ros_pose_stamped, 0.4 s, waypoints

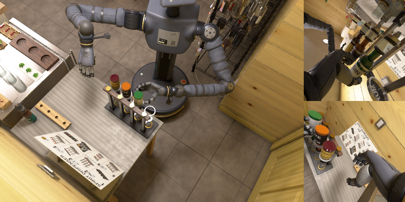R 444 -354 336, 2 0 -100, 99 15 2, 58, tips 15 10 124, 21 83 125, 4 83 125, -12 83 122, -28 86 109. L 517 -78 258, 79 -55 29, 56 83 3, 58, tips 15 -10 124, 21 -83 125, 4 -83 125, -12 -83 121, -27 -85 109. Base. Camera 1079 31 1463, -42 -4 -91, -19 98 4
right_pose: {position: {x: 0.4441, y: -0.3536, z: 0.3360}, orientation: {x: 0.654, y: 0.757, z: 0.004, w: 0.007}}
right_gripper: {position: 0.0583}
right_thumb: {thumb_x: 0.0151, thumb_y: 0.0101, thumb_z: 0.1243}
right_index: {index_x: 0.0209, index_y: 0.0835, index_z: 0.1254}
right_middle: {middle_x: 0.0040, middle_y: 0.0832, middle_z: 0.1255}
right_ring: {ring_x: -0.0123, ring_y: 0.0834, ring_z: 0.1216}
right_little: {little_x: -0.0276, little_y: 0.0856, little_z: 0.1095}
left_pose: {position: {x: 0.5165, y: -0.0781, z: 0.2578}, orientation: {x: 0.189, y: 0.567, z: -0.226, w: 0.769}}
left_gripper: {position: 0.0581}
left_thumb: {thumb_x: 0.0152, thumb_y: -0.0103, thumb_z: 0.1242}
left_index: {index_x: 0.0209, index_y: -0.0835, index_z: 0.1254}
left_middle: {middle_x: 0.0039, middle_y: -0.0833, middle_z: 0.1255}
left_ring: {ring_x: -0.0123, ring_y: -0.0834, ring_z: 0.1212}
left_little: {little_x: -0.0275, little_y: -0.0855, little_z: 0.1094}
base: {forward: 0.0000, left: 0.0000, turn_left: 0.000}

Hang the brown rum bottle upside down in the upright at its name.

right_pose: {position: {x: 0.4603, y: -0.4131, z: 0.3060}, orientation: {x: 0.804, y: 0.590, z: 0.042, w: 0.062}}
right_gripper: {position: 0.0580}
right_thumb: {thumb_x: 0.0151, thumb_y: 0.0095, thumb_z: 0.1243}
right_index: {index_x: 0.0209, index_y: 0.0833, index_z: 0.1254}
right_middle: {middle_x: 0.0040, middle_y: 0.0830, middle_z: 0.1255}
right_ring: {ring_x: -0.0123, ring_y: 0.0830, ring_z: 0.1216}
left_pose: {position: {x: 0.4826, y: -0.0184, z: 0.2377}, orientation: {x: 0.183, y: 0.566, z: -0.233, w: 0.769}}
left_gripper: {position: 0.0580}
left_thumb: {thumb_x: 0.0153, thumb_y: -0.0104, thumb_z: 0.1243}
left_middle: {middle_x: 0.0039, middle_y: -0.0841, middle_z: 0.1255}
left_ring: {ring_x: -0.0122, ring_y: -0.0836, ring_z: 0.1212}
left_little: {little_x: -0.0274, little_y: -0.0857, little_z: 0.1094}
